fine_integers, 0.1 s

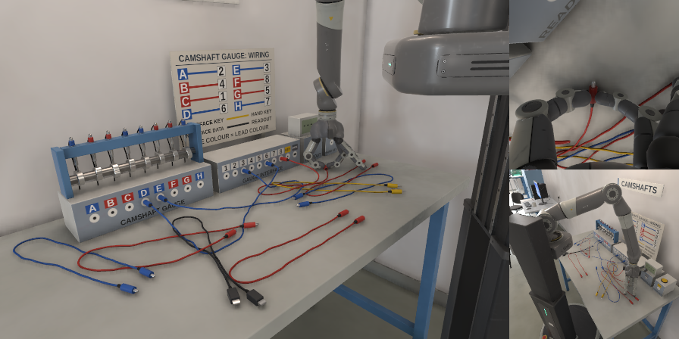R 291 -468 858, -1 0 -100, -97 -25 1, 5, tips 0 -17 158, 30 122 159, 0 11 160, -30 121 160. Base. Camera 230 698 1255, 25 -91 -33, -97 -25 -4
29091,-46810,85787,24756,-19261,-75,474,0,-1664,15759,3034,12166,15946,0,1140,15979,-3034,12109,16031,0,0,0

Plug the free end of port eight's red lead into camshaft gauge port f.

29099,-46830,86491,24774,-19262,-69,0,0,-1321,15588,3034,11473,16440,0,622,15726,-3034,11918,16223,0,-1,2
